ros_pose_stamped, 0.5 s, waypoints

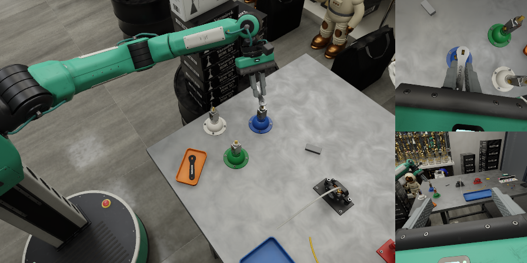R 455 -63 1222, 37 93 -7, 93 -36 10, 110. L 374 799 976, 49 -27 -83, -50 -87 -1, 15. Camera 757 260 1722, -46 33 -82, 69 72 -10
right_pose: {position: {x: 0.4548, y: -0.0634, z: 1.2218}, orientation: {x: -0.585, y: -0.440, z: -0.582, w: 0.354}}
right_gripper: {position: 0.1100}
left_pose: {position: {x: 0.3744, y: 0.7991, z: 0.9765}, orientation: {x: 0.924, y: -0.248, z: 0.282, w: 0.072}}
left_gripper: {position: 0.0149}

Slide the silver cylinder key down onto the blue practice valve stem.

right_pose: {position: {x: 0.4550, y: -0.0633, z: 1.2217}, orientation: {x: -0.585, y: -0.440, z: -0.582, w: 0.354}}
left_pose: {position: {x: 0.3762, y: 0.7979, z: 0.9724}, orientation: {x: 0.924, y: -0.248, z: 0.283, w: 0.072}}
left_gripper: {position: 0.0005}
